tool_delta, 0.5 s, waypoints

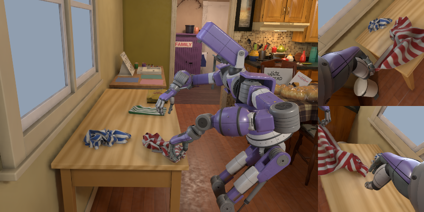R 51 493 1447, -6 100 -4, -83 -7 -56, 36, tips 14 21 125, 21 72 126, 4 73 125, -13 74 121. L 97 567 1048, -4 100 1, 95 5 -32, 0, tips 16 -45 121, 21 -57 124, 4 -54 124, -13 -53 121. Base. Camera 1450, 1 30 95, 100 -2 0

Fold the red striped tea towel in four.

R520501504501500506499t500500500i500500500m500500500r500499500 L465513492500498480501t501493497i499506498m500500500r500500500 B500500500
